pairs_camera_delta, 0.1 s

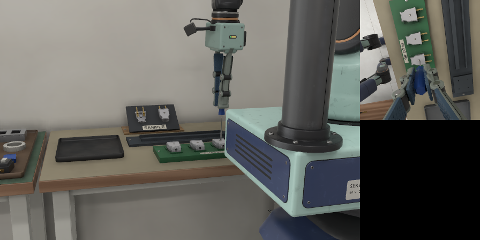R 101 -52 981, -2 97 26, -31 -25 92, 16. Base. Camera 1179, 1 -97 -25

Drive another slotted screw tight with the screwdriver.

position x=+0 y=+2 z=-2 rotation rx=+0.0 ry=+1.0 rz=+0.2 grip=-16
